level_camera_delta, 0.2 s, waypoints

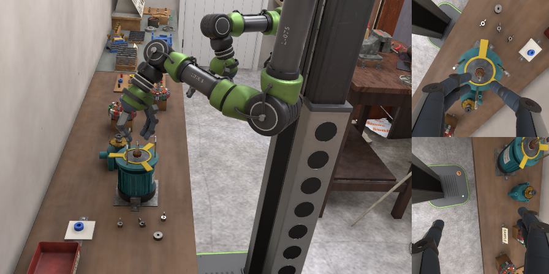R 69 566 1209, -27 95 -15, -96 -28 -9, 126, tips 0 -75 146, 12 74 147, -12 74 147. L -141 598 996, 0 100 0, -79 0 -61, 32, tips 0 25 145, 12 -24 146, -12 -24 146. Base. Camera 1607, 5 51 86, 100 -9 0

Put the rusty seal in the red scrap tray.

R500500500500500500500i500500500m500500500 L500532500500500500501t500500500i500500500m500499500 B500500500
